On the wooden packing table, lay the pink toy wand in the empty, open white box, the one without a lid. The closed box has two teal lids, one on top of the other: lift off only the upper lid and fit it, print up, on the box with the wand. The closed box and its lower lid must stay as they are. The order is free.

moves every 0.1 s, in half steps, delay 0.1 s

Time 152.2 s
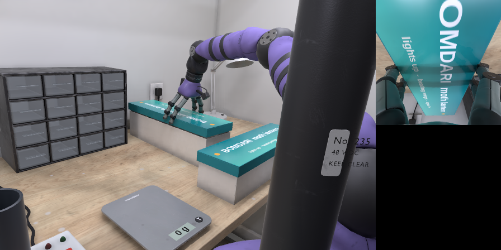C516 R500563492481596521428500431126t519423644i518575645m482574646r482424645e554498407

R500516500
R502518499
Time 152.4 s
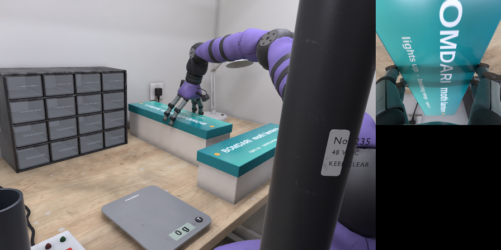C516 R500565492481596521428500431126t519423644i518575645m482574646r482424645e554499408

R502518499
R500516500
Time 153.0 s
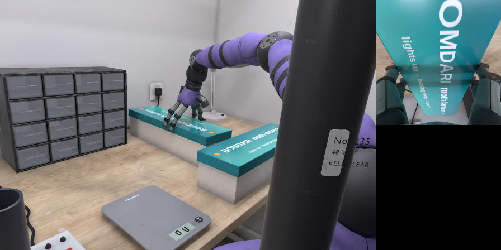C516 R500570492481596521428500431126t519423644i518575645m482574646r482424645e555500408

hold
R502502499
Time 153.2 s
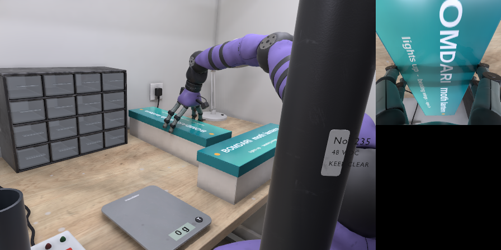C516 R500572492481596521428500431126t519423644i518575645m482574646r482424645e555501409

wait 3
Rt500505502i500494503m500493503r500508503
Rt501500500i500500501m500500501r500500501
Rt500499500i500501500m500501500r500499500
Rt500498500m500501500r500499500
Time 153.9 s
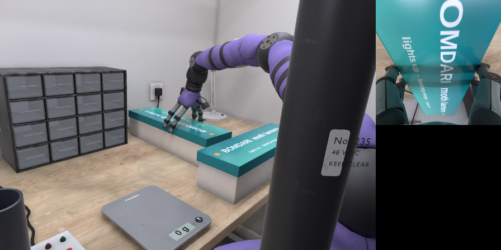C516 R500572492481596521428500431126t519422644i518578644m482577646r482422645e555501409

Ri500499500m500501499r500499499
Rt500499499i500501500m500501499r500498499
Rt500495496i500506496m500507495r500494496
Rt500491493i500510493m500510493r500492494
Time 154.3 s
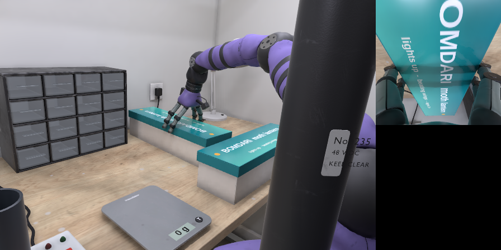C516 R500572492481596521428500431126t519420643i518579644m482578645r482421644e555501409

Rt500494496m500508495r500494496
Rt500498499i500504498m500504498r500497498
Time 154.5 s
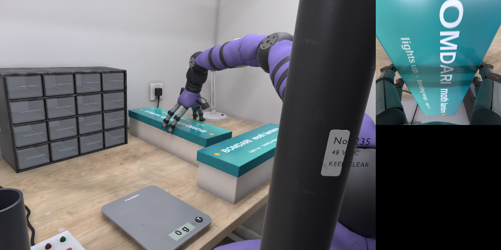C516 R500572492481596521428500431126t519415640i518583641m482582642r482417641e555501409

Rt500501501i500499500
Ri500498501
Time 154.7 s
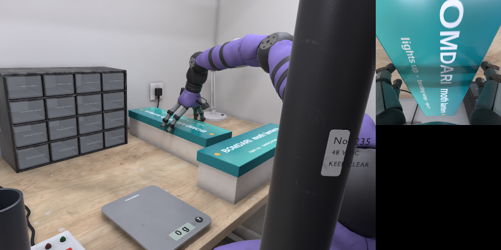C516 R500572492481596521428500431126t519413638i518588638m482587639r482414639e555501409

R500488497t500501501
R505468493
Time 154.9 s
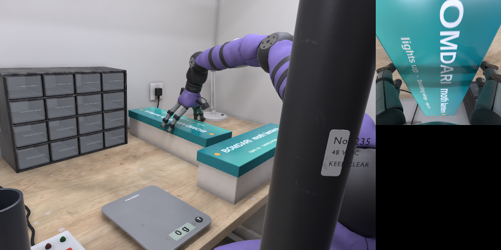C516 R500572492481596521428500431126t519413639i518586639m482587639r482414639e555501409

R512448483
R516432472
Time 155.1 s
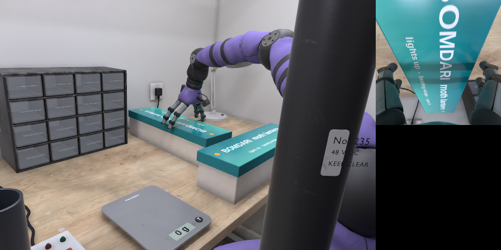C516 R501567491481596521428501431126t519414639i518586639m482587639r482414639e555499408

R520430458
R524436447
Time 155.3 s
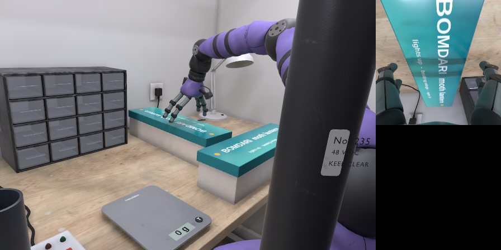C516 R503560487481596521428501431126t519414639i518586639m482587639r482414639e557494405

R523446445
R518454452e531454462
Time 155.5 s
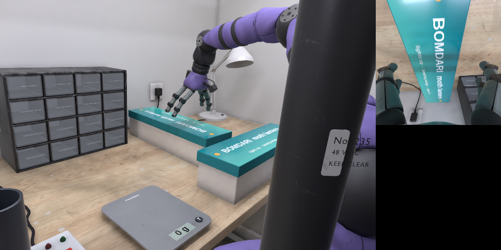C516 R505553481481596521428501431126t519414639i518586639m482587639r482414639e561486400

R512464461
R510474471
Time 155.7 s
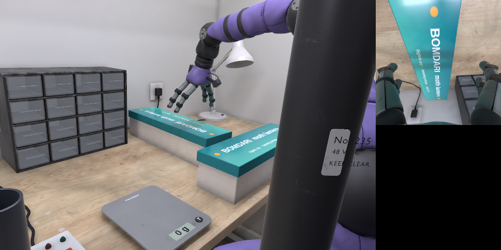C516 R507548477481596521428501431126t519414639i518586639m482587639r482414639e565481395

R506482482
hold
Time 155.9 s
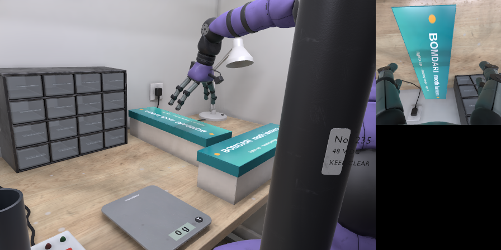C516 R508546474481596521428501431126t519414639i518586639m482587639r482414639e566477392

hold
hold
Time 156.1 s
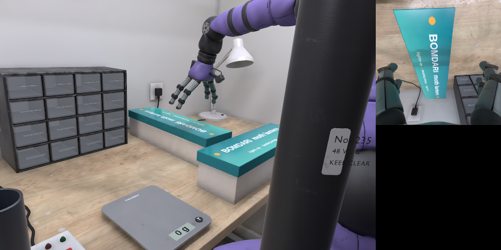C516 R508546473481596521428501431126t519414639i518586639m482587639r482414639e567477392

hold
hold
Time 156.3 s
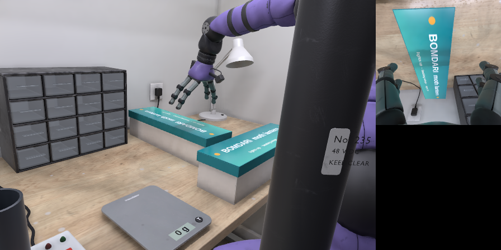C516 R508546473481596521428500431126t519414639i518586639m482587639r482414639e567477392

hold
hold
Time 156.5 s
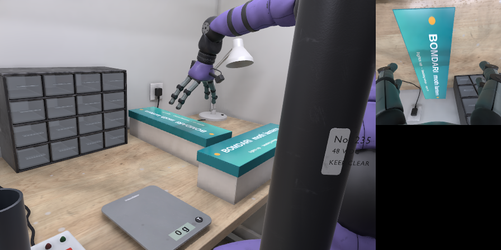C516 R508546473481596521428500431126t519414639i518586639m482587639r482414639e567477392

hold
hold
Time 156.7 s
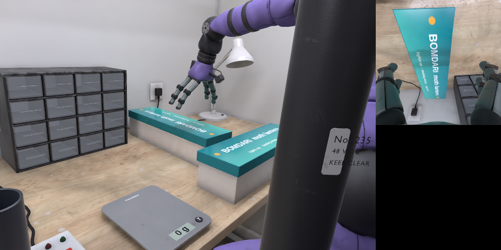C516 R508546473481596521428500431126t519414639i518586639m482587639r482414639e567477392

hold
hold
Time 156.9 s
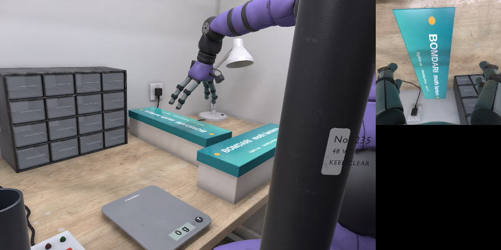C516 R508546473481596521428500431126t519414639i518586639m482587639r482414639e567477392

done
